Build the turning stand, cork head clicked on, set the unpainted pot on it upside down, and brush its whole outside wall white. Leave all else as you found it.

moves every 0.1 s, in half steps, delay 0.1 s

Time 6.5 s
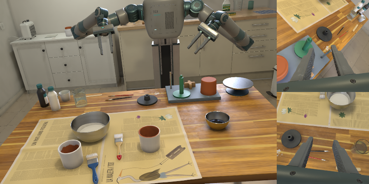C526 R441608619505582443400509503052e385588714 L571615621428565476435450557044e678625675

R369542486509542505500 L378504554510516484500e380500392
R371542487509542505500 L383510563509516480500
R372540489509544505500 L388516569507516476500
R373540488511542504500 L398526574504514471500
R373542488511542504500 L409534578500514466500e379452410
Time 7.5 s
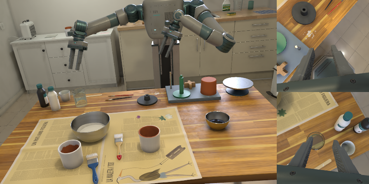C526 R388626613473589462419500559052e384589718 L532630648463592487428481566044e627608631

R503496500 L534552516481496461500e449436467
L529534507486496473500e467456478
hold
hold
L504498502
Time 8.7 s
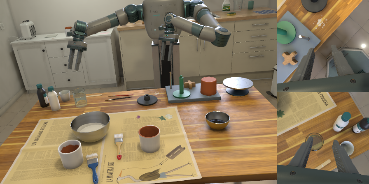C526 R388626613473588462419500559052e384589718 L537637650481596478424500566044e620599627

hold
hold
B501497504
B503491513
B505481526
R500500500 B508472539
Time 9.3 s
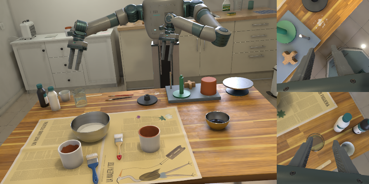C526 R390625609473588461418500557052e382589711 L538637650481596477423500564044e621599629

B511464551
L498498501 B514457560
B516452568
B517448574
B519445579
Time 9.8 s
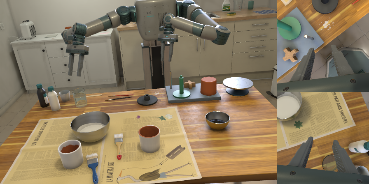C526 R401626575482588457408500539052e373589671 L537637645486596474412500547044e624599642

B519443581
B520443581
B519445579
B518448575
B515453568
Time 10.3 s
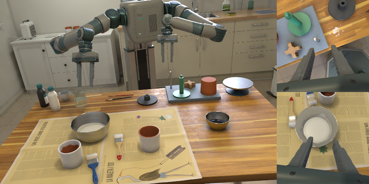C526 R427626532495588454401500511052e374589616 L539637638494596471402500520044e623599660

B513459560
B511465550
B509473539
B505482526
B502491513
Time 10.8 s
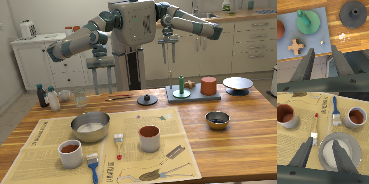C526 R451626510503589454400500493052e382589586 L541637634500596471400500502044e620599670

hold
hold
hold
hold
hold
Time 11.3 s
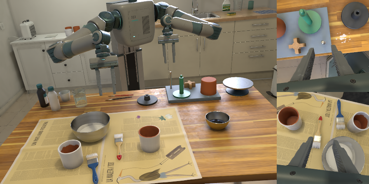C526 R453625509504588453400500492052e382589585 L542637634500596470400500500044e620599670

hold
hold
hold
L502522496e511488507
L500546487e516476507
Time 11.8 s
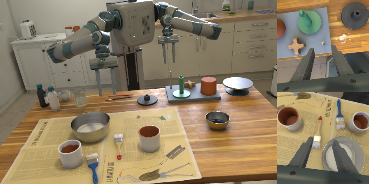C526 R453626509504588453400500492052e382589585 L542637634500596471400500500044e620599670

L500566482e519478510
L500570482e510502512
L500570482e503526516
L500570482e498540517
L500570482
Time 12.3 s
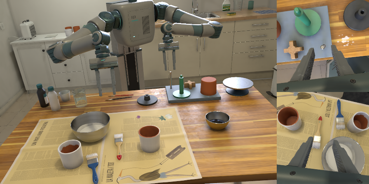C526 R453626509504588453400500492052e382589585 L542649630500596471400500500044e622598672

L500568482
L501552486
L501534492
L500516497
hold
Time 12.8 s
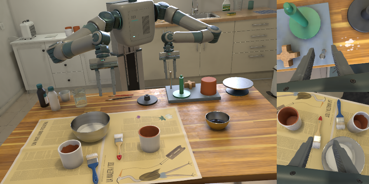C526 R453626509504588453400500492052e382589585 L542662626500596471400500500044e621606675

hold
L500498503500500500460
L500498503500500500460
L501498502500500500460
L501498502498500501486
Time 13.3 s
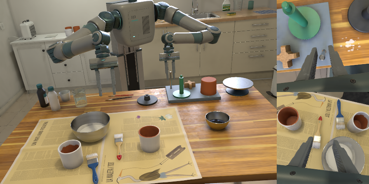C526 R453626509504588453400500492052e382589585 L542663626500596471400500500011e621606675

hold
hold
L500498503500500500500
hold
hold
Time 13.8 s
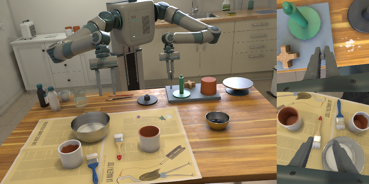C526 R453626509504588453400500492052e382589585 L542663626500596470400500500011e621606675

hold
hold
L500484503
L498468501
L488444495
L473430483
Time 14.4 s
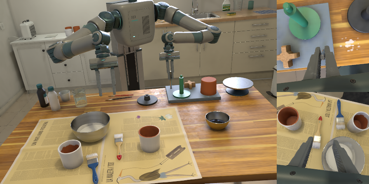C526 R453626509504588453400500492052e382589585 L542661626500596471400500500011e621605675

L441436463498506501500
L413452447500514500500e433466415
L393474436500522500500
L383486430500524500500
L382496429498526501500
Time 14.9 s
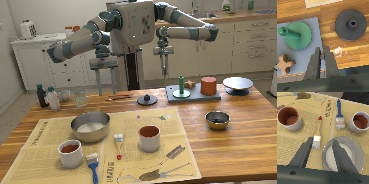C526 R453626509504588453400500492052e382589585 L526650616498596471400500509011e606598657

L382496429498526501500
L382496429498528501500
L389496434498526501500
L421498454
L460498476496510501500
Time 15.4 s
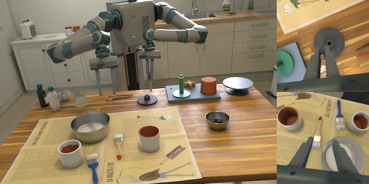C526 R453626509504588453400500492052e382589585 L504650601493596473403500526011e589596645

hold
L501498502498502501500
hold
hold
L500510503
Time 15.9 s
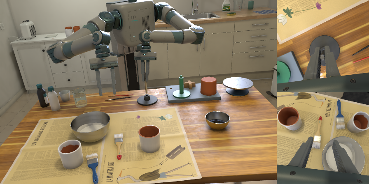C526 R453626509504588453400500492052e382589585 L499650598491596472405500530011e585596643

L501520504
L504528505
L504528505
L503530503
L500532503
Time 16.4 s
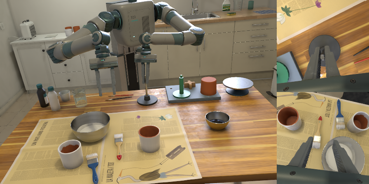C526 R453626509504588453400500492052e382589585 L499655598491596472405500530011e585600644

L500532503
L500528503
L501520504
hold
hold
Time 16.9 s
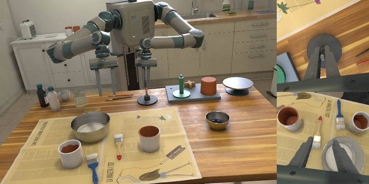C526 R453626509504588453400500492052e382589585 L499661598491596472405500530011e585603645

hold
L501502502500500500533
hold
hold
hold
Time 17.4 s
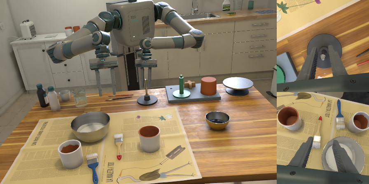C526 R453626509504588453400500492052e382589585 L499662598491596472405500530043e585603645

L499490506
L503458516
L510420525500498500512
L528398531500496500500
L549400532500492500500
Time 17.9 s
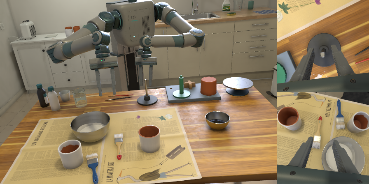C526 R453626509504588453400500492052e382589585 L500654600491595472404500529056e587598645

L580428528499484498500
L606454522497478500500
L619474516497474500500e590482550
L625480514497474500500
L625482514497474500500
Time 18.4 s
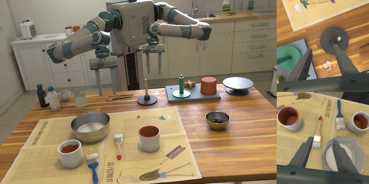C526 R453626509504588453400500491052e382589585 L519641605495595469401500516056e604592653

L625484514497474500500
L625484514497472500500
L624488512497472500500
L608508505497476500500
L587528496497482500500
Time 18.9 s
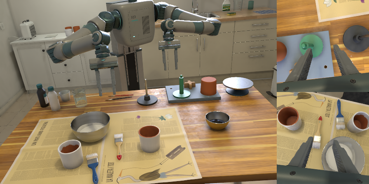C526 R453626509504588453400500492052e382589585 L543639607500594467400500499056e618590665

L553532492
L526518494499494498500
L507504499
hold
hold
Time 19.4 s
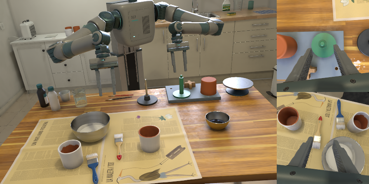C526 R453626509504588453400500492052e382589585 L554643606503594466400500490056e624593672

L501524494
L503550485
L502574477500502500500
L504578473e489542506
L504578473e488540505
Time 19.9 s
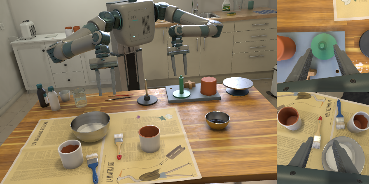C526 R453626509504588453400500492052e382589585 L554650604503594466400500490056e623597673

L502574475e488538505
L502558480e490530503
L501538489
L502516496497500500500
hold
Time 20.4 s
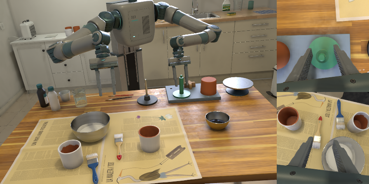C526 R453626509504588453400500492052e382589585 L555665599503594466400500491056e620604673

hold
L500498503500500500460
L500498503500500500460
L501498502500500500460
L501498502498500501475
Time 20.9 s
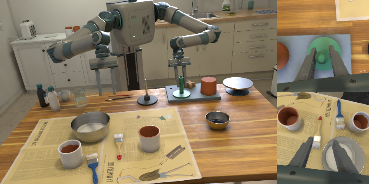C526 R453626509504588453400500492052e382589585 L555665599503594465400500491025e620605674

hold
hold
L500498503500500500500
hold
hold
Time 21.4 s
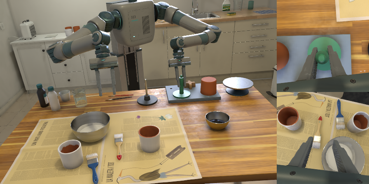C526 R453626509504588453400500492052e382589585 L555665599503594465400500491025e620605674

L500484503
L496466501
L477432501
L454404501
L437384502
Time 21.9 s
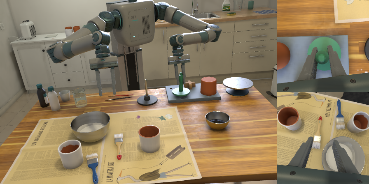C526 R453626509504588453400500492052e382589585 L553659599503594465400500491025e620603672

L427378503
L420384504
L410394504500502500500e439436426
L394416504500514500500
L380438503500530500500
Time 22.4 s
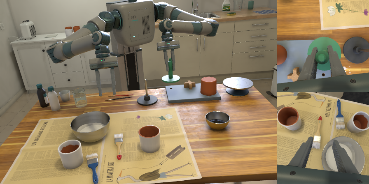C526 R453626509504588453400500492052e382589585 L534633598503594465400500493025e608587655

L368464503500540500500
L362482502498544501500
L358492503498544501500
L365496502498542501500
L404496503498530501500
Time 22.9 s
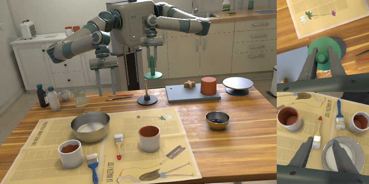C526 R453626509504588453400500492052e382589585 L508629598493594466402500520025e594584645

L451498504
hold
hold
L503496503
hold
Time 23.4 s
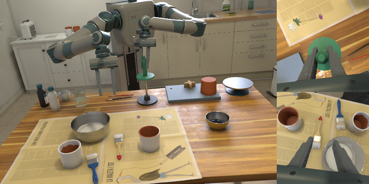C526 R453626509504588453400500492052e382589585 L499629598489594466405500530025e586584641

hold
L500512503
L501528504
L501548504
L501558504
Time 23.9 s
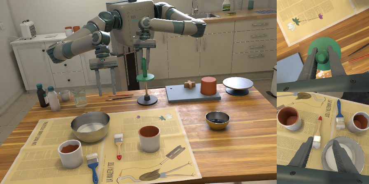C526 R453626509504588453400500492052e382589585 L499633598489594466404500530025e586587641

L500572503
L500584503
L501592504
L501592504
L501578504
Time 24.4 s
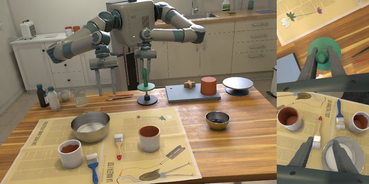C526 R453626509504588453400500492052e382589585 L499651598490594466404500529025e587598644

L500558503
L500532503
hold
hold
hold
L501500502500500500531
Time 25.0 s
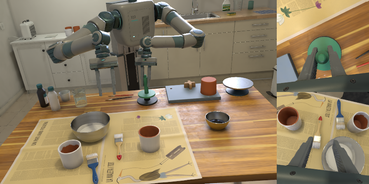C526 R453626509504588453400500492052e382589585 L499659598490594466404500530025e586603646

hold
hold
hold
L502490506
L505456519
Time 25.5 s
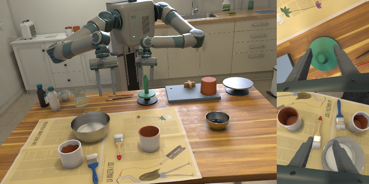C526 R453626509504588453400500492052e382589585 L499659598490594466404500530056e587603646

L511416532
L517384546
L526380551500500500540
L554412554503496500540
L585452557504492499529e574468533
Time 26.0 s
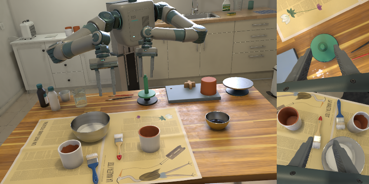C526 R453626509504588453400500492052e382589585 L502641605489593466404500530086e592592645

L613490555504488499500
L624510553504486499500
L627522554503484500500
L627526554503484497500
L626526552503486497500
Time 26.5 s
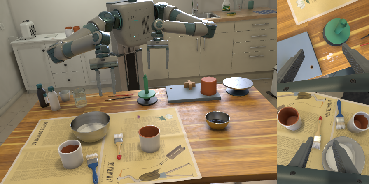C526 R453626509504588453400500491052e382589585 L526640616492594467402499521100e613593661

L626526552503486497500
L626526552503486500500e592504616
L626528552503484500500
L627530551504484499500
L622536547504486499500
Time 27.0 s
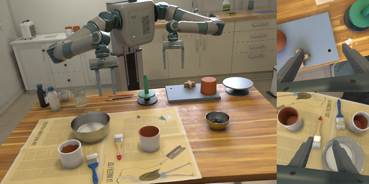C526 R453626509504588453400500492052e382589585 L552646627496595468400499510100e633595686

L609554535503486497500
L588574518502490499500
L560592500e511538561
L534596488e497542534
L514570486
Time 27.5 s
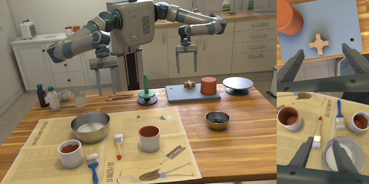C526 R453626509504588453400500492052e382589585 L572660632499595470400499502100e639601704

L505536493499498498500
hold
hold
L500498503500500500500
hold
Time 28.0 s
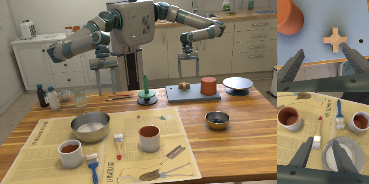C526 R453626509504588453400500492052e382589585 L573667630500595470400500501100e638603705

hold
L472498492498510501500
L446498485498520501500
L423498478498530501500
L423498478500530500500
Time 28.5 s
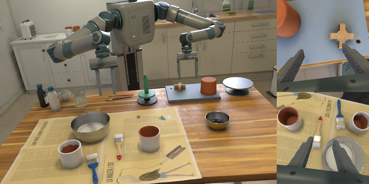C526 R453626509504588453400500492052e382589585 L567667628497595470400499508100e636605700

L445498486500522500500
hold
hold
hold
L501498502
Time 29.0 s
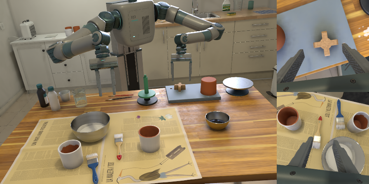C526 R453626509504588453400500492052e382589585 L559667626494595471402500520100e633605694

hold
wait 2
L501500502
hold
hold
L488516495497500500500
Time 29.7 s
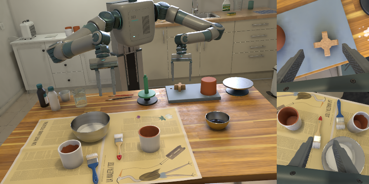C526 R453626509504588453400500492052e382589585 L559667625493595471402499520100e633606694

L479532487e482520481
L476552481
L485556481
L494548487
L498530491
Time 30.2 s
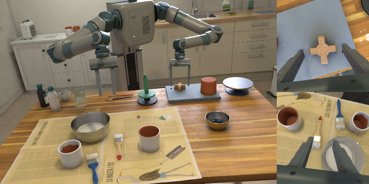C526 R453626509504588453400500492052e382589585 L556675622494595470402500520100e630610691

L499514496
hold
hold
L500500503500500500460
L501498504500500500460
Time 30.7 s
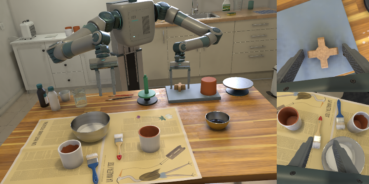C526 R453626509504588453400500492052e382589585 L555678621494595469402500520100e628612691

L501498504500500500460
L501498504500500500460
L501500502500500500490
L501500502500500500490
L501500502500500500490
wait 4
L500486503
L496468501
L481434495
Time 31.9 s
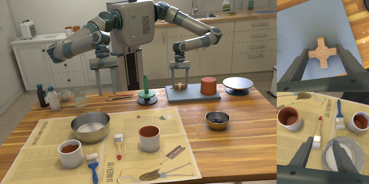C526 R453626509504588453400500492052e382589585 L555678621494595470402500520074e629612691

L461404488e489454442
L448382484e479442424
L442376480e473434416
L442376480e467432416
L439378480e461430415
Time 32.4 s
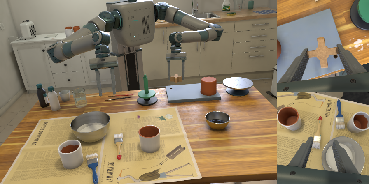C526 R453626509504588453400500492052e382589585 L547657618494595469402500520074e625600676

L430386478
L415398472500502500500
L398426465500506500500
L385450460500508500500
L376474457498510501500
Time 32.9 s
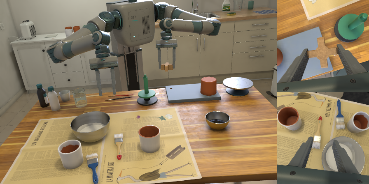C526 R453626509504588453400500492052e382589585 L530636611493595470402500522074e610588657

L374488456498510501500
L372496455498510501500
L378496458498510501500
L412496472
hold
